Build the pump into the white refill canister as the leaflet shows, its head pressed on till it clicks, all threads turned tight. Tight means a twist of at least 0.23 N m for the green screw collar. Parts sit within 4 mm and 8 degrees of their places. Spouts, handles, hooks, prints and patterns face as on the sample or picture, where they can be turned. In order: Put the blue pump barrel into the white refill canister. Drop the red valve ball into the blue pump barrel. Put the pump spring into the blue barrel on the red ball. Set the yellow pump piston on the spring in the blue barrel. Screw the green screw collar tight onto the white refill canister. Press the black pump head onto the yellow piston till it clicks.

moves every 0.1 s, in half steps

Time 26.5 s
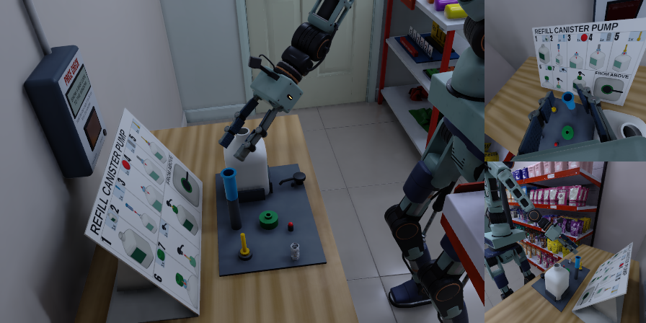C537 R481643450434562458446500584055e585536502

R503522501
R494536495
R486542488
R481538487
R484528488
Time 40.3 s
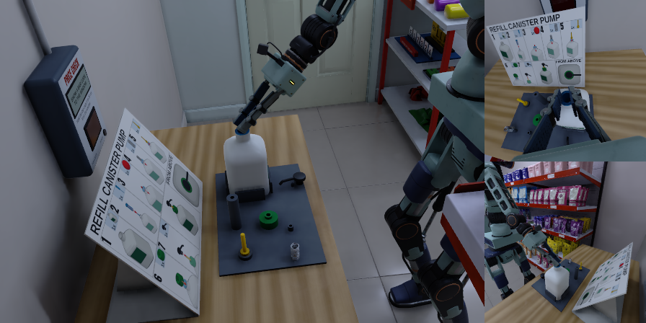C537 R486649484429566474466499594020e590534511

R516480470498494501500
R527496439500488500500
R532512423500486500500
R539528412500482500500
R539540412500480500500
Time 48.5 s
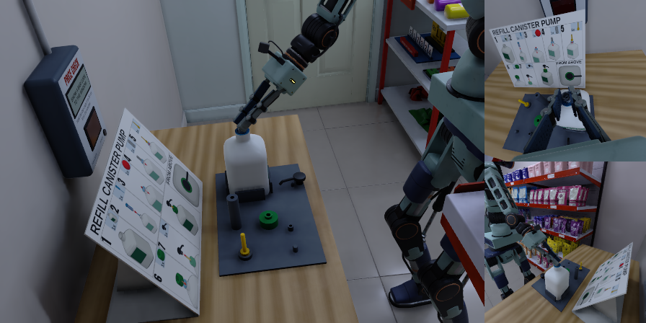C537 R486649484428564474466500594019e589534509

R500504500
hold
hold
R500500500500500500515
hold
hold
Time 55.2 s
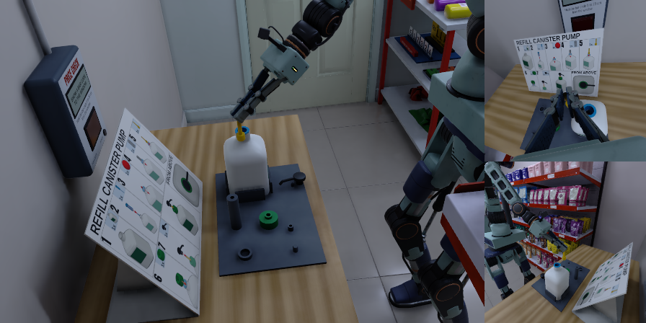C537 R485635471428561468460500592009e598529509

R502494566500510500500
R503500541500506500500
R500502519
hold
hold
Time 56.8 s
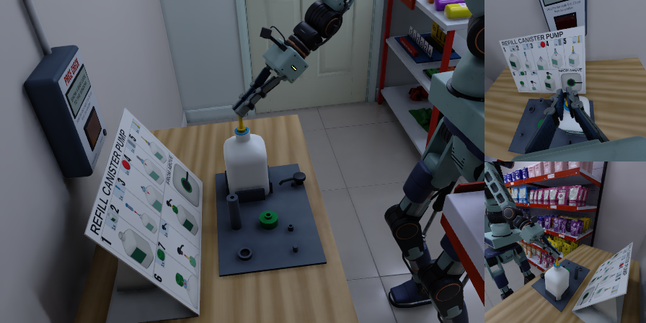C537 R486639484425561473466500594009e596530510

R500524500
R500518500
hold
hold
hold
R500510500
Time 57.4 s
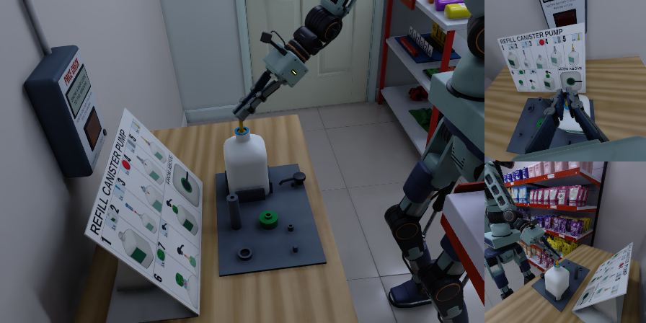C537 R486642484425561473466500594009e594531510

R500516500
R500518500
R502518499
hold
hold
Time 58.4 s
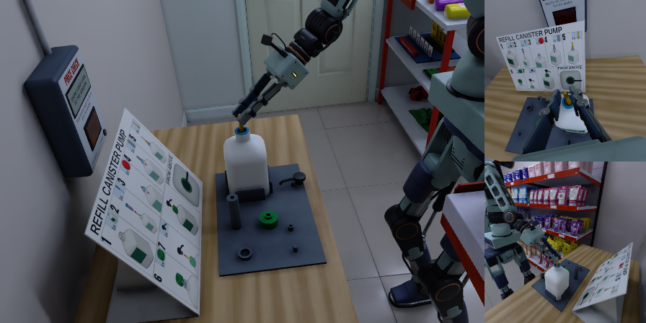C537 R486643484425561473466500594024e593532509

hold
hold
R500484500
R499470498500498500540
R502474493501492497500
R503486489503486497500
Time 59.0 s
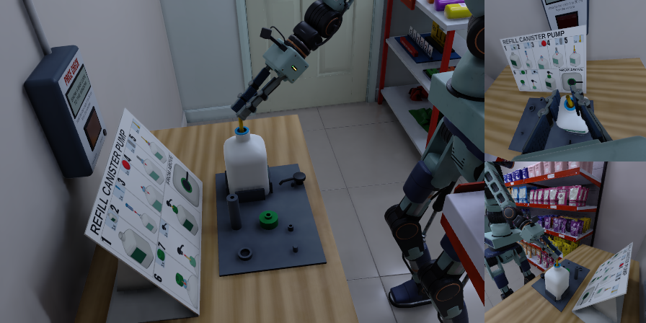C537 R486639483427562472463500593033e596530511

R503490489503484497500e508506539
R504490486503484497500e507510548
R505490488503484497500
R502488487504482499500e503510543
R501490485506480498500
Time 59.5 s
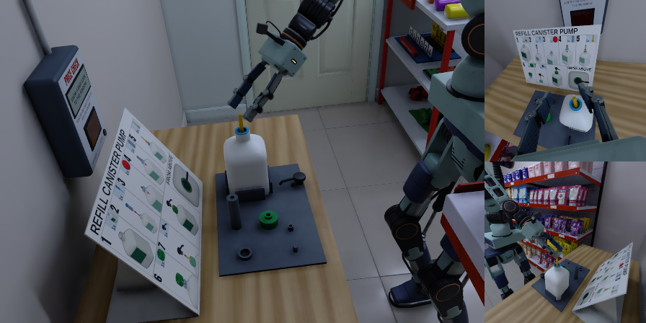C537 R487636480433565463450497587064e598533522

R506500473509466495500
R509512463512454492500
R512518458516446491500
R515522455518436492500
R517526453521428493500
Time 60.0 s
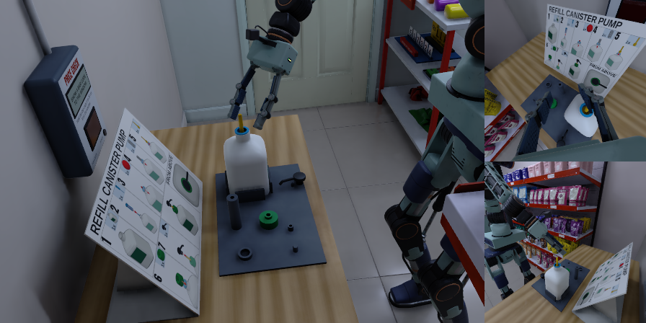C537 R489638470457573447418492556064e590535515

R515532453522424495500
R513536456522424497500
R513536460521424502500
R513538462520424504500
R511542467521424506500
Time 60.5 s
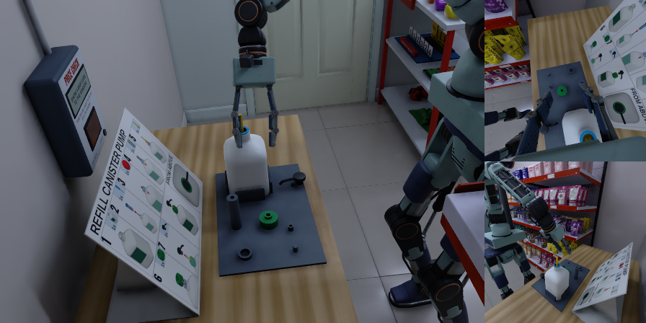C537 R493647459498585448402489486064e572548509

R509546470520424510500
R508548472519426513500
R505550475517428515500
R504554480516426518500
R505556482512424519500
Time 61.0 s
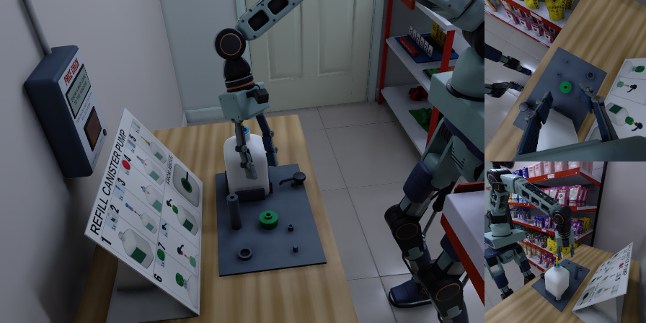C537 R495661451516594471438487423064e560561498

R504558486513426521500
R503558489511428522500e488520475
R503558489511426522500e491516478
R502558487511426522500e494512475
R502556487511430522500e498506473
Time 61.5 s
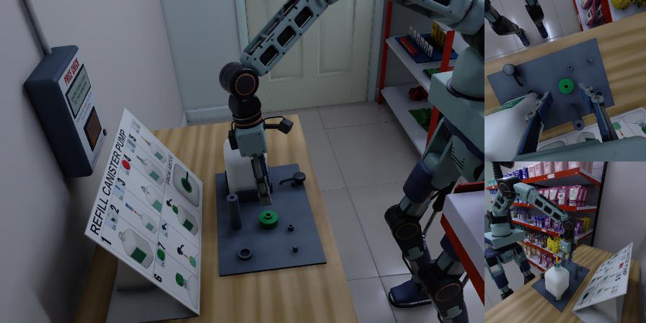C537 R495676448512599490499490400064e557566490

R501550489510438520500e502504479
R500536494507454515500
R501522496505472509500
hold
hold
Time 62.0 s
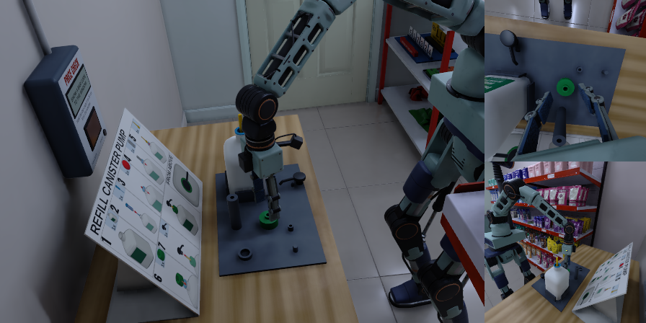C537 R496686446500600500542500409064e557567486

hold
hold
hold
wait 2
R502512499
R502526499
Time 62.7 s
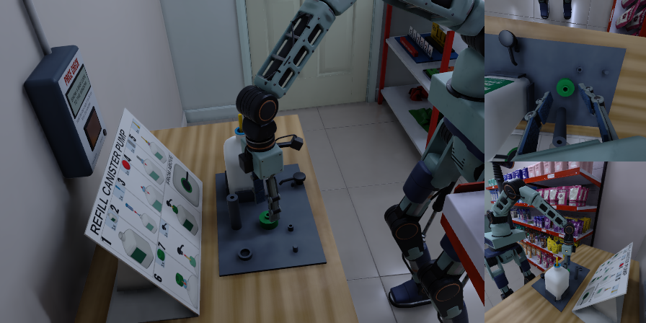C537 R496687446500600500542500409064e557568486

R502538499
R500540500
R500534500
R502528499498498501500
R500516500
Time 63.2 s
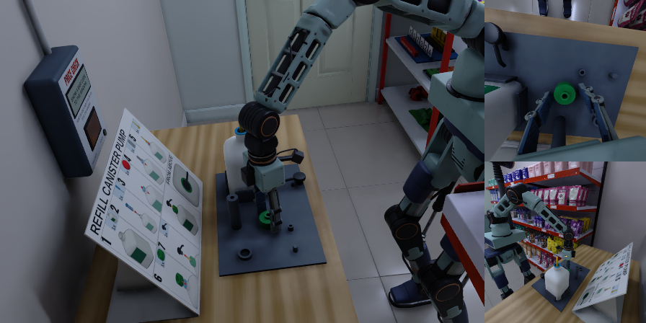C537 R496697446500600500542500409064e554573485

R501506502500500500500
hold
R500500500500500500460
R500500500500500500460
R500500500500500500460
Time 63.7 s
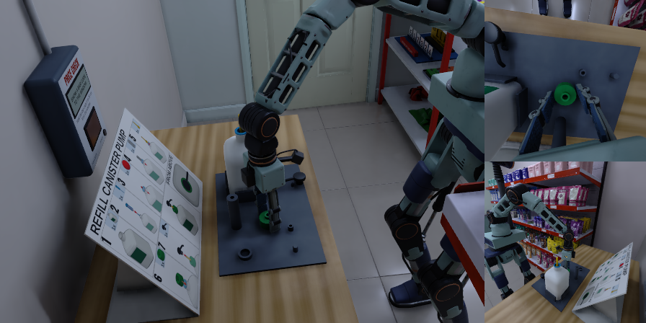C537 R496697446500600500542500409053e554573485

R500500500500500500460
R500500500500500500490
R500500500500500500490
R500500500500500500490
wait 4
R500484500
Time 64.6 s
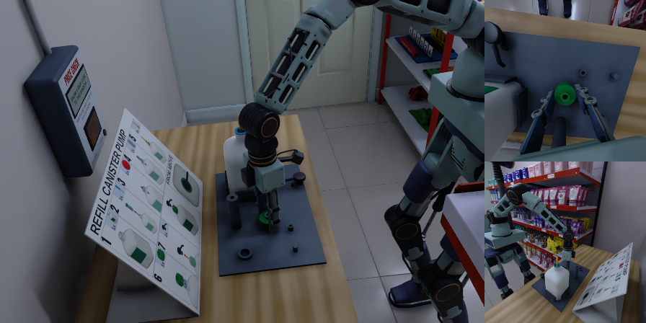C537 R496697446500600500542500409046e554573485

R501466502500498500500
R499442509500482500500
R497424516500462500500
R497422524500442500500
R496430528499430498500
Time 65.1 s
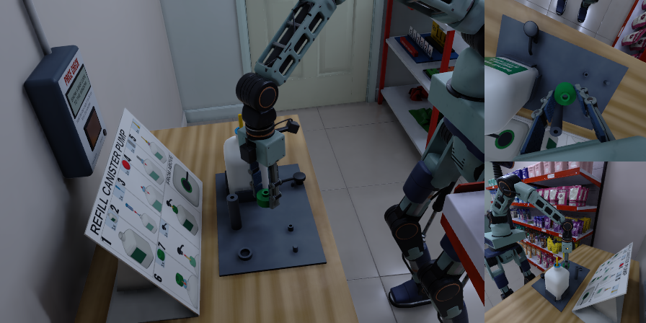C537 R496679450499600500570500428046e558564491

R495432531499424498500
R495434531500426500500
R495432531500424500500e514480544
R495434531502424499500e511486543
R493432532502424499500
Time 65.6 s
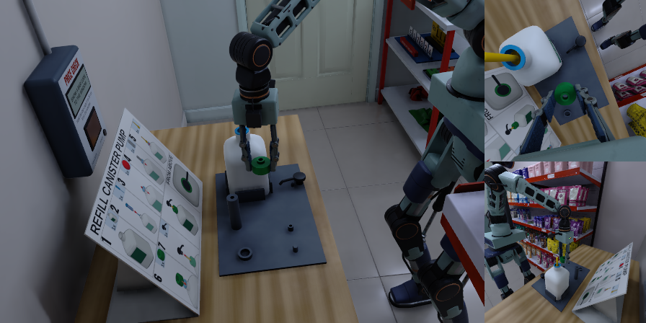C537 R494662458500600500599500485046e562558503

R495434529499424498500
R495434531499424498500
R496436533500424500500
R496440535500424500500
R495446537502424499500
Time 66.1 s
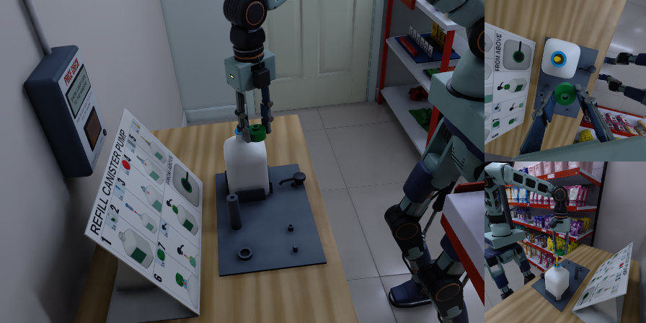C537 R493643468499600500580501560046e567554512

R494454540501424497500
R492460542499424498500
R494470546499428498500e503510537
R494482546500436500500e503512537
R493492538500450500500
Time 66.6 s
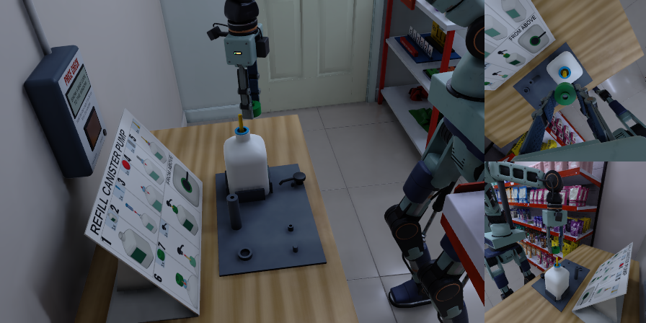C537 R491635479500600500532500595046e568555521

R496498527500468500500
R499500511500486500500
R501502502502496499500
R500502500
hold
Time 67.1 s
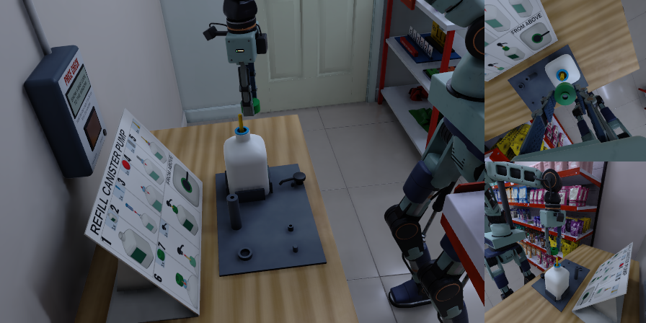C537 R491635482500600500518500598046e568556523

hold
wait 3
R492502501
R480506502
R468518506
R464528505
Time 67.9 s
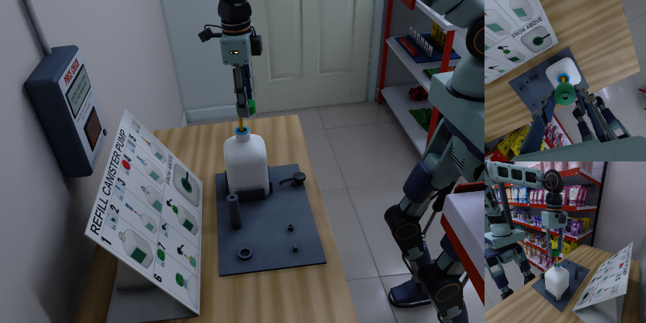C537 R487636483501600500518500598046e565559521

R476528503
R492524501499500503500
R500512500
hold
hold
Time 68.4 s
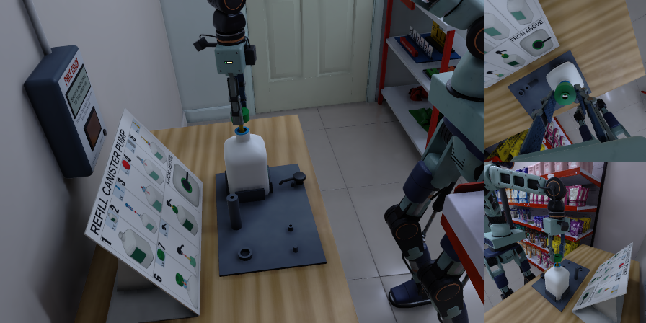C537 R484641483500600500518500598046e563562521

hold
R500506500
R500514500
R500524500
R500530500500498500500
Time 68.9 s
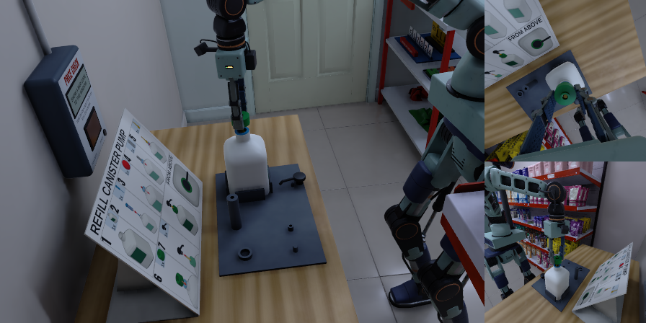C537 R484645483500600500518500598046e563563521

R500532500
R500528500
R502516499
R502508499
R502506499
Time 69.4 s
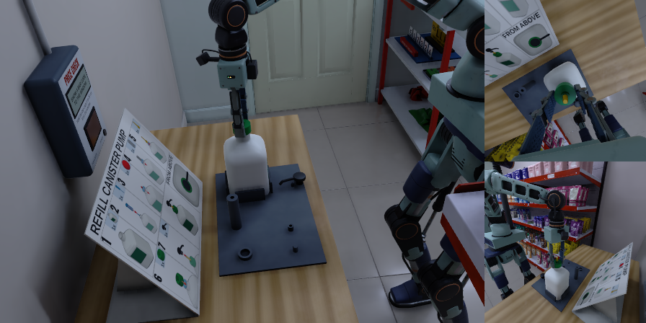C537 R484650483500600500517500599046e562565522

R500508500
R500512500
R500514500
R500510500
R500506500
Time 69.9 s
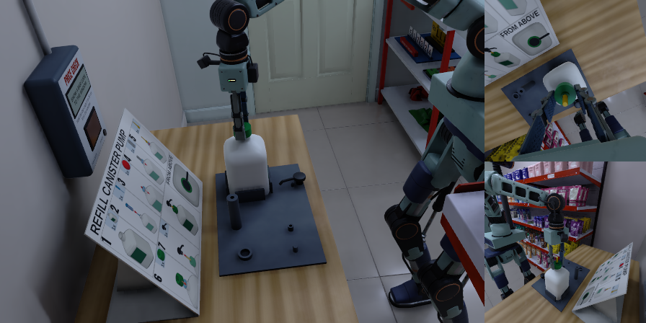C537 R484652483499600500517501599046e562565522

hold
hold
R500506500502544499500
R500506500502586499500e500492487
R500506500500602500500
R500506500499602498500
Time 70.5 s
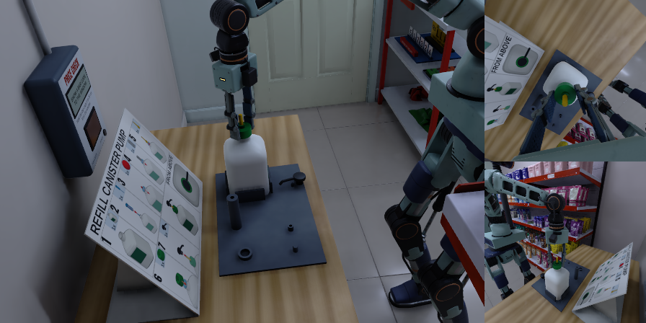C537 R484652483499600500569501572046e562563520

R500506500501604497500
R500506500500604500500
R500506500500602500500
R500506500500606500500
R500506500500604500500e501492483
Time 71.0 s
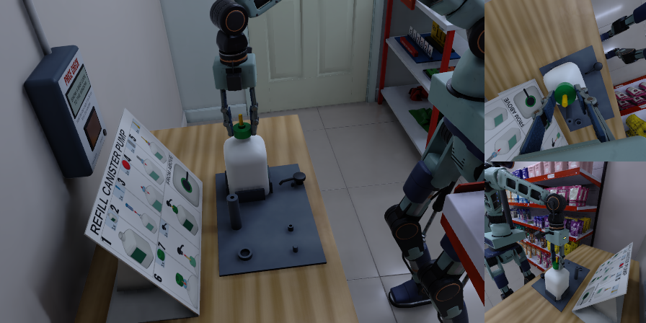C537 R484652483499600500599501484046e563559514

R500506500500604500500
R500506500500606500500
R500506500500604500500
R500506500500604500500
R502506499500604500500
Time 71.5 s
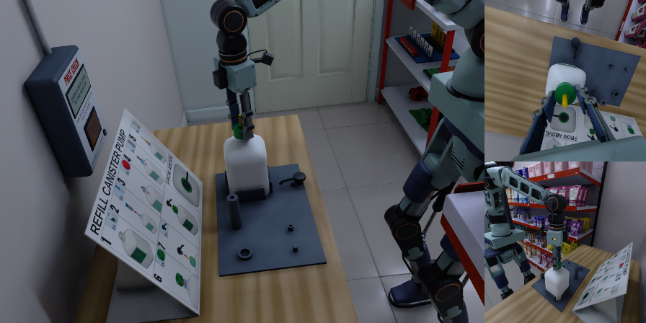C537 R484653483500600500551500414046e564556508

R502506499500604500500
R502506499500604500500
R500506500500604500500e500496481
R500506500502602499500
R502506499502602499500
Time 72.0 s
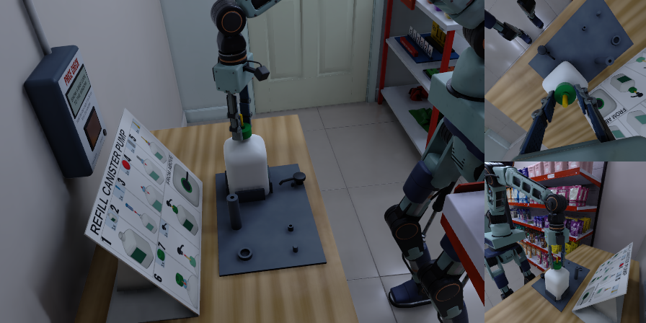C537 R484653483500600500450500413046e565554502

R502506499502604499500
R502506499502604499500
R500506500502602499500
R500506500502604499500
R500506500502604499500e502498479
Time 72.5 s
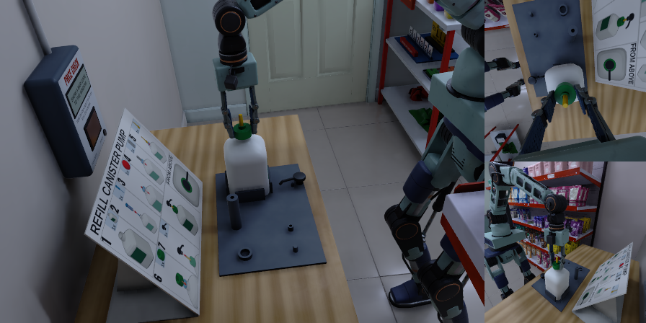C537 R484653483500600500400500492046e566553495

R500506500502604499500
R500506500502604499500
R500506500502604499500
R500506500502602499500
R500506500502604499500
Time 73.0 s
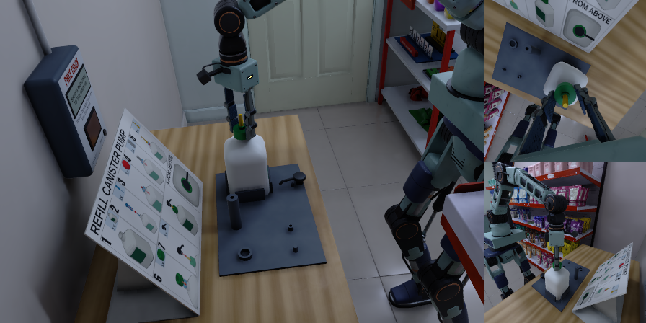C537 R484653483499600500436500577046e567552488

R500506500501600497500
R500506500501580497500
R502506499502560499500
R503508501499548498500e501508464
R503508501499544498500e500524427
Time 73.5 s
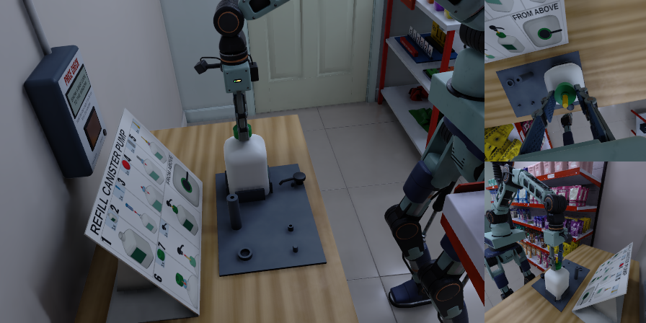C537 R484653483499600499494501600046e567553481

R500506500501536497500e499532416
R499506498501522497500
R499506498
hold
hold
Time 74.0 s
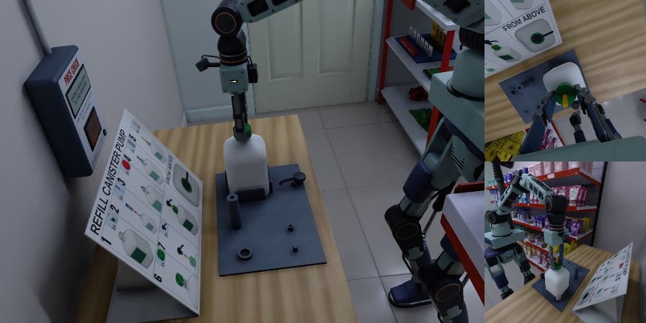C537 R484653483499600500507500600046e568557471

R502504499499500498512
R501502502499492498500
R500502500499456498500
R500498500500420500500
R500498500500402500500
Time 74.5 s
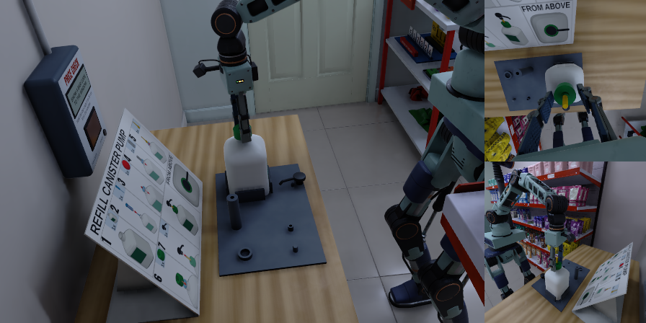C537 R484653483500600500467500594058e567556473

R500500500500398500500
R500500500498398501500
R502500499498398501500
R500500500500398500500
R500500500500398500500
